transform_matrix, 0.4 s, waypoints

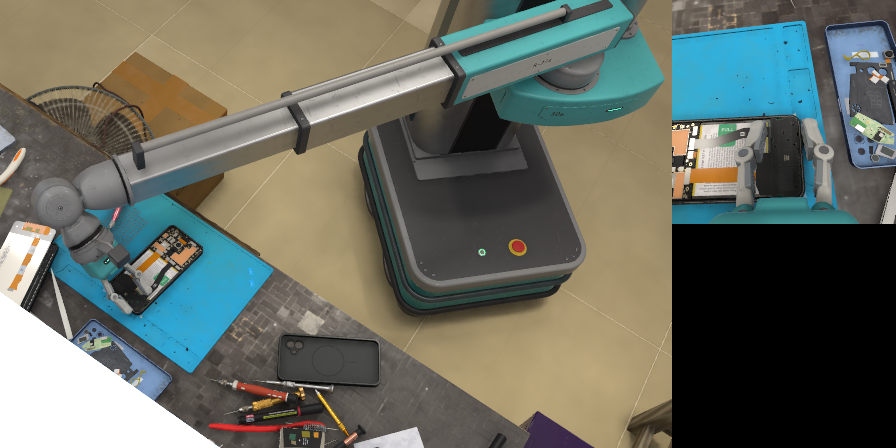R 436 -893 26, 57 48 -67, 65 -76 0, 31. Camera 982 -867 1227, -45 23 -86, 21 97 15
matrix: 0.505 0.649 0.569 0.436 0.435 -0.761 0.482 -0.893 0.745 0.004 -0.667 0.026; gripper: 0.031

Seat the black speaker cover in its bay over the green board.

matrix: 0.486 0.645 0.590 0.428 0.411 -0.765 0.496 -0.899 0.771 0.002 -0.636 0.033; gripper: 0.000
